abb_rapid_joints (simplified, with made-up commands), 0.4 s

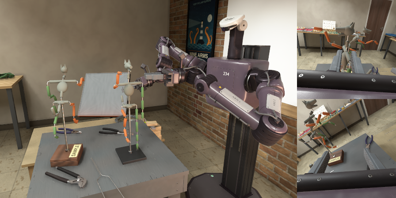R joints 137 45 -133 124 -56 -52 -167, 603 -231 1019, 95 -19 -26, -28 -88 -39, 80. L joints 60 36 -53 123 -4 -63 65, 595 22 1125, 96 -28 1, -28 -96 1, 21. Torso joints 582. Base. Camera 1003 791 1281, -45 -85 -28, -88 47 0
T_ROB_R: MoveAbsJ [137.3,44.9,-132.6,124.3,-56.2,-51.8,-167.0], v10, fine, tool0;
T_ROB_R: g_MoveTo 79.9;
T_ROB_L: MoveAbsJ [59.8,36.0,-52.5,122.7,-4.5,-62.7,64.9], v10, fine, tool0;
T_ROB_L: g_MoveTo 20.8;
Set_torso [581.7];
Set_base [0.0,0.0,0.0];

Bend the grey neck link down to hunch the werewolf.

T_ROB_R: MoveAbsJ [137.4,45.0,-132.6,124.5,-56.3,-51.8,-166.9], v10, fine, tool0;
T_ROB_L: MoveAbsJ [62.3,31.6,-53.1,114.8,-5.1,-60.0,63.2], v100, fine, tool0;
